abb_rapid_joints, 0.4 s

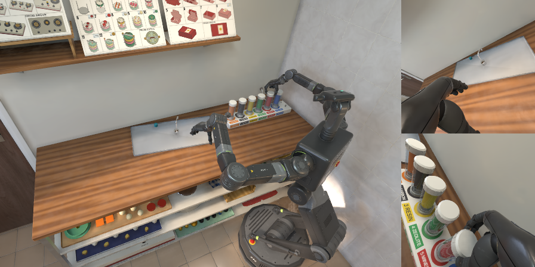R joints 93 61 -86 60 97 -59 -16, 596 -490 1015, -1 -1 -100, 98 22 -1, 51, tips 15 11 124, 24 76 125, 6 78 125, -10 40 60, -21 40 55. L joints 118 66 -100 103 81 -71 38, 511 339 1110, 0 0 -100, -100 0 0, 96, tips 15 12 123, 21 -106 124, 4 -106 125, -13 -107 122, -28 -104 102. Torso joints 304. Base. Camera -181 1077 2064, 51 -53 -68, -69 -72 4
T_ROB_R: MoveAbsJ [93.0,60.9,-86.0,59.7,97.1,-59.2,-15.9], vmax, fine, tool0;
T_ROB_R: g_MoveTo 50.6;
T_ROB_R: Set_thumb [14.8,11.4,124.4];
T_ROB_R: Set_index [24.0,76.4,125.3];
T_ROB_R: Set_middle [6.0,77.5,125.2];
T_ROB_R: Set_ring [-10.1,40.1,60.0];
T_ROB_R: Set_little [-21.5,40.1,54.5];
T_ROB_L: MoveAbsJ [117.6,66.4,-100.4,102.7,80.6,-70.9,38.4], vmax, fine, tool0;
T_ROB_L: g_MoveTo 96.0;
T_ROB_L: Set_thumb [15.1,12.0,123.1];
T_ROB_L: Set_index [21.1,-105.7,124.2];
T_ROB_L: Set_middle [4.0,-106.2,125.3];
T_ROB_L: Set_ring [-12.5,-106.9,121.5];
T_ROB_L: Set_little [-28.1,-104.4,102.2];
Set_torso [304.0];
Set_base [0.0,0.0,0.0];

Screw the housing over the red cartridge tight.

T_ROB_R: MoveAbsJ [97.1,60.5,-93.0,73.5,65.0,-66.3,48.8], vmax, fine, tool0;
T_ROB_R: g_MoveTo 35.7;
T_ROB_R: Set_thumb [15.9,27.7,122.4];
T_ROB_R: Set_index [22.8,66.2,123.5];
T_ROB_R: Set_middle [5.6,68.1,123.2];
T_ROB_R: Set_ring [-10.1,41.2,57.3];
T_ROB_R: Set_little [-21.5,41.3,52.3];
